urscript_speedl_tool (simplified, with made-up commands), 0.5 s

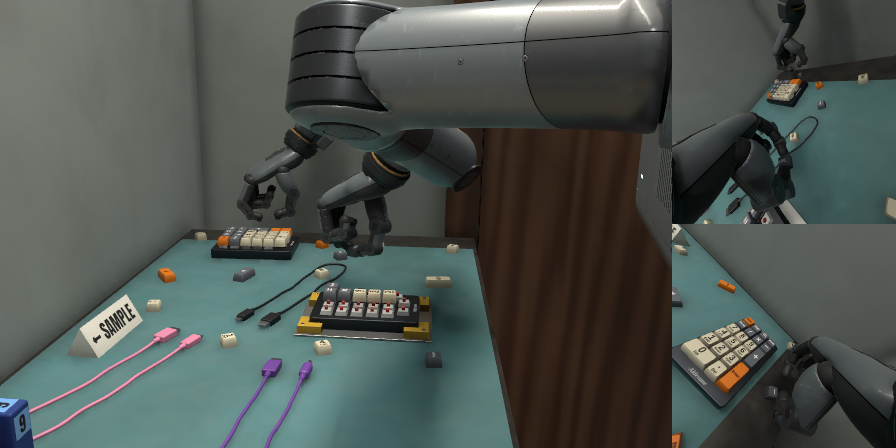R -124 315 1211, 0 100 0, -100 0 -8, 9, tips 18 28 107, 25 64 109, 6 44 74, -13 41 66. L 23 295 934, -1 100 0, 82 1 -57, 4, tips 17 -31 107, 25 -59 109, 6 -44 67, -13 -41 59. Camera 348, 0 26 97, 100 0 0

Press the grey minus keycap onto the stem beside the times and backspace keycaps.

right: speedl(in_tool([0.000, 0.000, 0.000, 0.00, 0.00, 0.00]), a=5)
right: rq_move(231)
right: set_thumb([0.000, 0.000, 0.000])
right: set_index([0.000, 0.000, 0.000])
right: set_middle([0.000, 0.000, 0.000])
right: set_ring([0.000, 0.000, 0.000])
left: speedl(in_tool([-0.040, 0.013, -0.007, 0.00, -0.02, 0.90]), a=5)
left: rq_move(255)
left: set_thumb([0.000, 0.000, 0.000])
left: set_index([0.000, 0.000, 0.000])
left: set_middle([0.000, 0.000, 0.000])
left: set_ring([0.000, 0.000, 0.000])
